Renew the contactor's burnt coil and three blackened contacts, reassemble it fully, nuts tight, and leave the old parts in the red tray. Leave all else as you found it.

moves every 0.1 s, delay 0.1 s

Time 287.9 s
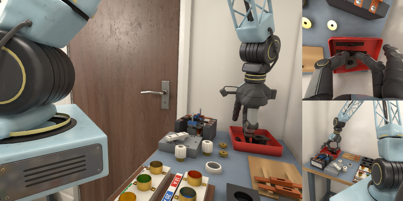C510 R585548396507598518534481592017t500478675i530595676m500518677r470594676e513397338

hold
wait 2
R499504500
R497508500
R498511500501500499500
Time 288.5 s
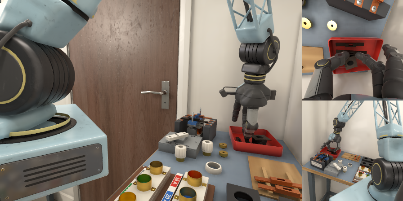C510 R585550396507598518534481592017t500478675i530595676m500518677r470594676e514398338

R499510500
R500506500500500500500
hold
hold
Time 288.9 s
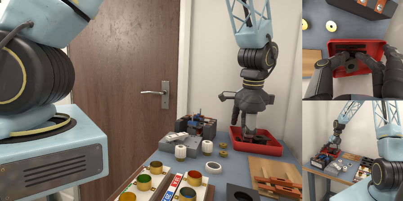C510 R585552396507598518534480592000t500485672i530595676m500505672r470594676e515399338

Rt500507498i500499500m500493498
Rt500494504i500529480m500510506r500531481
Rt500497504m500507506
Rt500499503m500505505
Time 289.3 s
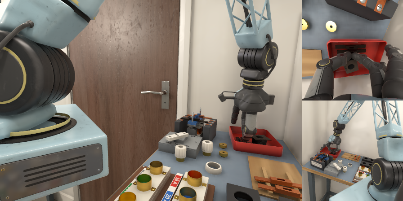C510 R585552396507598518534480592005t500483675i530615664m500511676r470616664e515399338

Rt500502501m500499502
Rt500504500i500503498m500496500
Rt500505500m500495500
Rt500498500m500505500
